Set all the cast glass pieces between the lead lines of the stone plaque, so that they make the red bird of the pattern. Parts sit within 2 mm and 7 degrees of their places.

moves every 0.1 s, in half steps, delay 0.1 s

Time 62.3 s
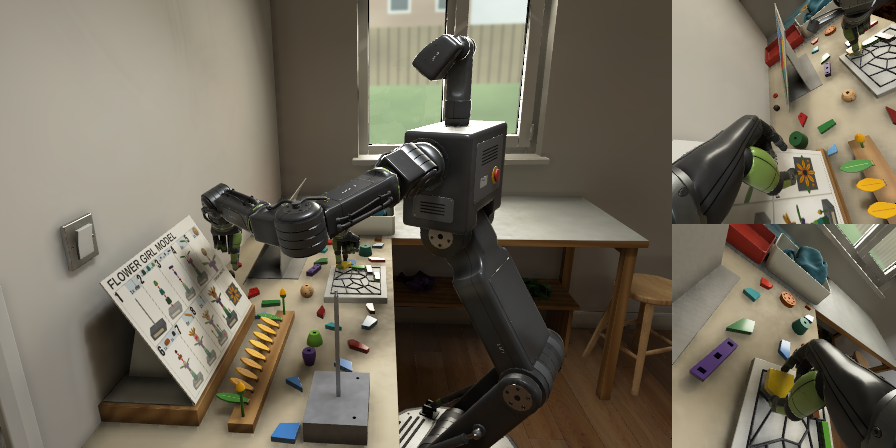C518 R500657618502600500532499595024t515520625i515573626m506544566r490541559l479541553e545592646 L431621540500600500514500401018t515476624i515430625m507456574r491460566l479461559e482573460

R504508502t500505499i500495499
Rt500502500i500498500
R503498501t500499500i500501500
Rt500497500i500503500
Rt500496500i500505500
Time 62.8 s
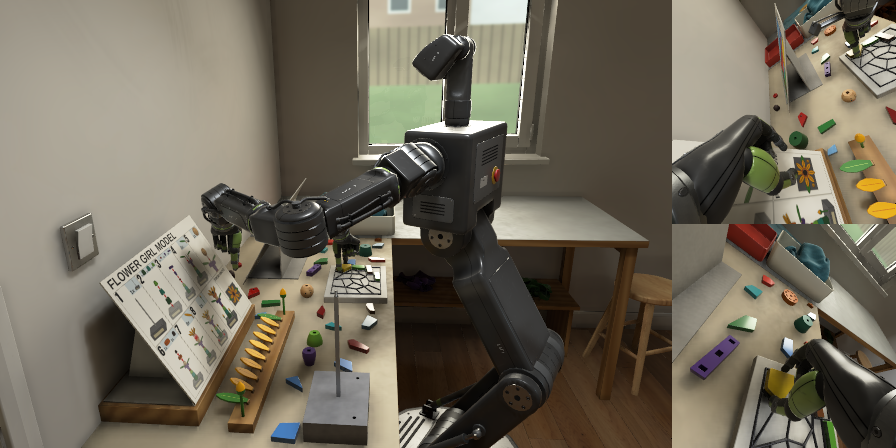C518 R500659618501600500532500595025t515519625i515574626m506544566r490541559l479541553e545593645 L431621540500600500514500401018t515476624i515430625m507456574r491460566l479461559e482573460

Rt500496500
Rt500498500i500502500m500499503r500500502l500500502
Rm500499505r500498503l500500503
Rt500501500m500500506r500498503
Ri500499500m500500505r500499503
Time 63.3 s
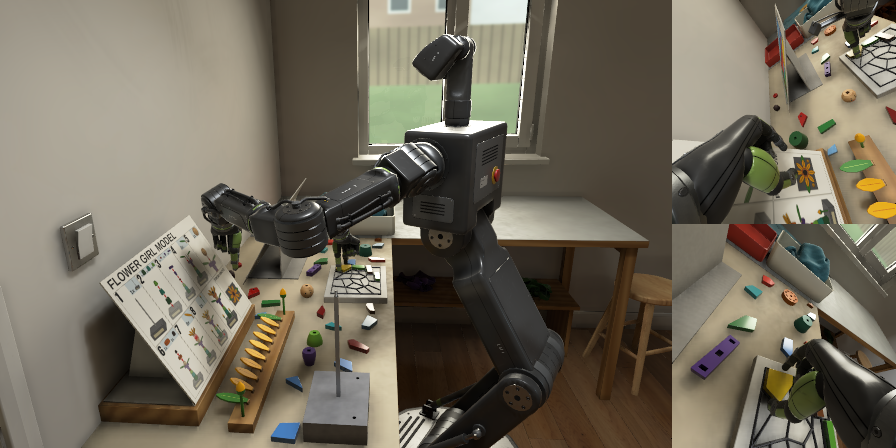C518 R500659618501600500532500595031t515515625i515579626m506543569r490541561l478541555e545593645 L431621540500600500514500401018t515476624i515430625m507456574r491460566l479461559e482573460

Rl500500502
Rr500500502
Rr500500502
R503496501t500501500i500499500r500501502l501498502
R503488501t500505499i500494499m500500499r500501500l501499501
R501478502500498500500t500503500i500497500m500500501r500501501l501499501
